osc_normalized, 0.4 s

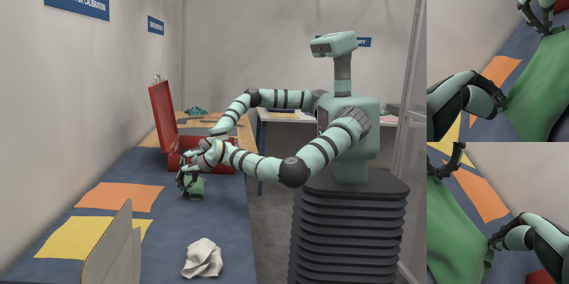R 634 28 49, 20 6 -98, 94 28 21, 0, tips 12 37 105, 19 41 105, 3 45 107. L 618 197 44, 20 -5 -98, -95 23 -21, 0, tips 14 -35 102, 18 -47 104, 3 -48 104. Base. Camera 457 1514 528, 5 -97 -23, -100 -6 4

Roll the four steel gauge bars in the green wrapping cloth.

[0.025, 0.004, -0.013, 0.005, -0.023, 0.000, 1.00, 0.000, 0.000, 0.000, 0.000, 0.000, 0.000, 0.000, 0.000, 0.000, 0.020, 0.003, -0.011, -0.003, -0.006, 0.000, 1.00, 0.000, 0.000, 0.000, 0.000, 0.000, 0.000, 0.000, 0.000, 0.000, 0.000, 0.000, 0.000]
